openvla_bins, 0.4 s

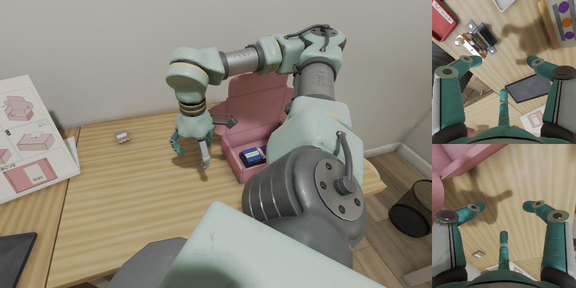R -51 24 586, 1 69 73, -58 60 -56, 73, tips 0 -45 146, 39 22 147, -39 22 146. L -482 349 222, 0 69 73, -99 12 -12, 86, tips 0 51 147, 43 -25 147, -44 -26 147. Base. Head -60 46. Camera 1343, 0 -69 -72

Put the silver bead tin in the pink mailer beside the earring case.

51 98 157 128 72 68 132 128 128 128 128 128 128 128 128 128 128 128 128 128 128 128 154 128 128 128 128 128 128 128 128 128 128 128 128 128 128
